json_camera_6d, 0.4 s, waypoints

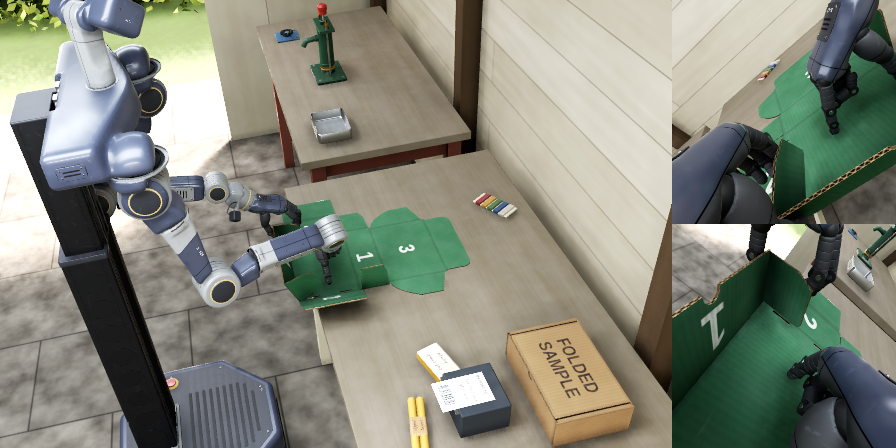R -30 114 1951, 9 78 62, -19 -60 78, 69, tips 15 -11 123, 15 103 124, 6 44 74, -10 40 66, -21 39 60. L -142 18 2016, 32 71 63, -93 36 6, 48, tips 15 -16 124, 21 -78 125, 4 -78 125, -12 -78 122, -28 -81 109. Base. Camera 1314, -8 -78 -62
{"right": {"position": [-0.030, 0.114, 1.951], "rotation": [-0.977, 0.192, -0.097, -0.195, -0.601, 0.775], "gripper": 0.069, "thumb": [0.015, -0.011, 0.123], "index": [0.015, 0.103, 0.124], "middle": [0.006, 0.044, 0.074], "ring": [-0.010, 0.040, 0.066], "little": [-0.021, 0.039, 0.060]}, "left": {"position": [-0.142, 0.018, 2.016], "rotation": [0.183, 0.603, -0.776, -0.931, 0.360, 0.061], "gripper": 0.048, "thumb": [0.015, -0.016, 0.124], "index": [0.021, -0.078, 0.125], "middle": [0.004, -0.078, 0.125], "ring": [-0.012, -0.078, 0.122], "little": [-0.028, -0.081, 0.109]}, "base": [0.000, 0.000, 0.000]}

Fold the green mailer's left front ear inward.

{"right": {"position": [-0.030, 0.122, 1.953], "rotation": [-0.978, 0.185, -0.098, -0.190, -0.585, 0.789], "gripper": 0.054, "thumb": [0.015, -0.007, 0.123], "index": [0.015, 0.091, 0.127], "middle": [0.006, 0.044, 0.074], "ring": [-0.010, 0.040, 0.066], "little": [-0.021, 0.039, 0.060]}, "left": {"position": [-0.140, 0.028, 2.005], "rotation": [0.184, 0.604, -0.775, -0.945, 0.326, 0.030], "gripper": 0.000, "thumb": [0.018, -0.052, 0.114], "index": [0.020, -0.059, 0.121], "middle": [0.004, -0.068, 0.123], "ring": [-0.012, -0.073, 0.122], "little": [-0.028, -0.075, 0.109]}, "base": [0.000, 0.000, 0.000]}
